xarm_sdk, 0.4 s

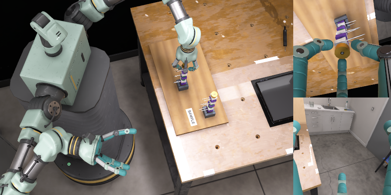R 420 -372 563, 100 3 -7, 0 -94 -35, 142, tips 0 -82 147, 71 41 147, -71 41 147. L 522 179 230, 0 0 -100, -80 -60 0, 37, tips 0 26 146, 23 -13 146, -23 -13 147. Camera 583 -677 1749, -12 40 -91, 97 23 -2
right.set_servo_cartesian([419.7, -372.2, 562.6, -101.7, -69.4, -77.3])
right.set_gripper_position(850)
right.move_thumb(0.0, -81.8, 146.7)
right.move_index(70.7, 40.8, 146.7)
right.move_middle(-70.7, 40.8, 146.7)
left.set_servo_cartesian([521.7, 179.4, 229.5, -179.8, 0.0, -53.4])
left.set_gripper_position(219)
left.move_thumb(0.0, 26.2, 146.4)
left.move_index(22.6, -13.3, 146.3)
left.move_middle(-23.1, -13.3, 146.7)

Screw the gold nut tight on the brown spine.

right.set_servo_cartesian([419.7, -372.4, 562.6, -101.7, -69.4, -77.4])
left.set_servo_cartesian([521.9, 179.4, 229.1, -179.9, 0.1, -57.6])
left.set_gripper_position(130)
left.move_thumb(0.0, 18.1, 146.5)
left.move_index(16.8, -9.9, 146.5)
left.move_middle(-16.1, -9.1, 146.8)
